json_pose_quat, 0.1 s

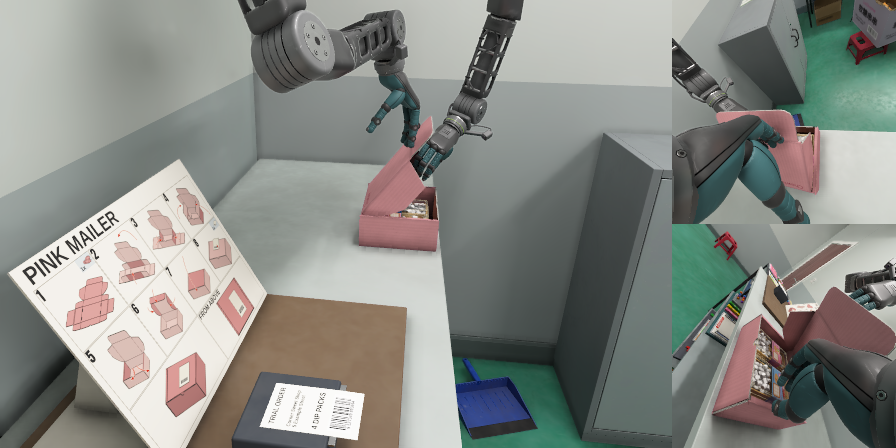R 0 -354 917, 34 29 -90, -24 95 21, 21, tips 15 29 124, 21 65 125, 4 65 125, -12 65 122. L -35 -133 1070, 13 35 -93, 31 88 38, 96, tips 15 12 123, 22 -105 125, 4 -106 125, -13 -107 121. Base. Camera -695 817 1358, 60 -69 -40, -75 -66 1
{"right": {"position": [0.000, -0.354, 0.917], "rotation": [0.187, -0.100, 0.969, 0.128], "gripper": 0.021, "thumb": [0.015, 0.029, 0.124], "index": [0.021, 0.065, 0.125], "middle": [0.004, 0.065, 0.125], "ring": [-0.012, 0.065, 0.122]}, "left": {"position": [-0.035, -0.133, 1.070], "rotation": [0.033, 0.164, 0.968, 0.189], "gripper": 0.096, "thumb": [0.015, 0.012, 0.123], "index": [0.022, -0.105, 0.125], "middle": [0.004, -0.106, 0.125], "ring": [-0.013, -0.107, 0.121]}, "base": [0.000, 0.000, 0.000]}

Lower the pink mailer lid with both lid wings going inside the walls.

{"right": {"position": [-0.003, -0.369, 0.900], "rotation": [0.118, -0.067, 0.981, 0.138], "index": [0.021, 0.064, 0.125]}, "left": {"index": [0.022, -0.106, 0.124], "ring": [-0.013, -0.107, 0.122]}}
